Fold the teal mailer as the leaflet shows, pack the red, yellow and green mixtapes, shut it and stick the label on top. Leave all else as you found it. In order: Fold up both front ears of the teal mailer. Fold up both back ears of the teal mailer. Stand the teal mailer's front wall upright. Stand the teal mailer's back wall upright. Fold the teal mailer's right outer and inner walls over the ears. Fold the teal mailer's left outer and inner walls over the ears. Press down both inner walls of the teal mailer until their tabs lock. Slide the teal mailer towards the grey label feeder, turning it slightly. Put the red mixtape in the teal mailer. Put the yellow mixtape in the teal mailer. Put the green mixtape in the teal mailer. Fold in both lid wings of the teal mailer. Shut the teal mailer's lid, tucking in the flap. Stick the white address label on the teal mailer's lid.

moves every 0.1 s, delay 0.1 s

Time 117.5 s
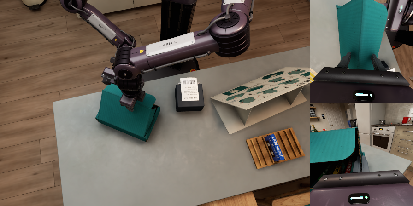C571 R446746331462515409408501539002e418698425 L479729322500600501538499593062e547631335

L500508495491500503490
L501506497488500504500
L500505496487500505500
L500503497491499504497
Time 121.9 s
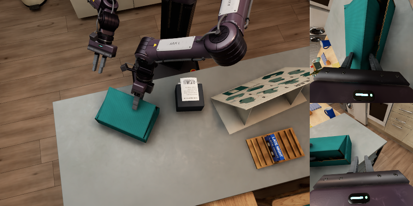C571 R436738361469562428408500539018e400682464 L480746325476579443531562572056e547642334

R502499501 L505506508514500494500e504497499
L505506509514500494500e502498499
R502499501 L504503507509500497500e503499499
L503501504503500499500
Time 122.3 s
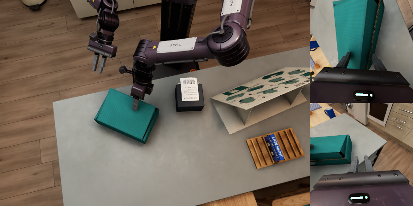C571 R436738361469562428408500539018e400682464 L481749328482589459535545582066e549641333

hold
hold
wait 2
R502499500
R502499499
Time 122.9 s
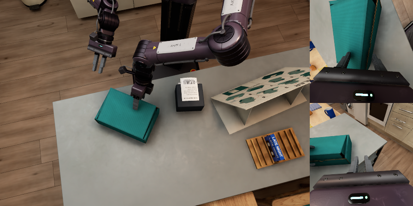C571 R436738361469562428408500539018e400682464 L482749328483590461536543583066e549641333

hold
hold
hold
L501504500506500497500
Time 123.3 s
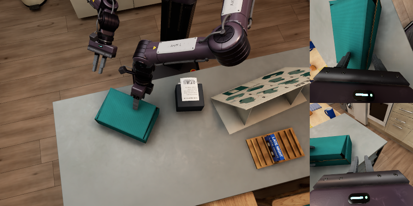C571 R436738360469562428408500539018e401682464 L482749328483590461536543583066e549641333

L501507499513500494500
L501507500515500494500
L501508501515500494500
L501509502515500494500
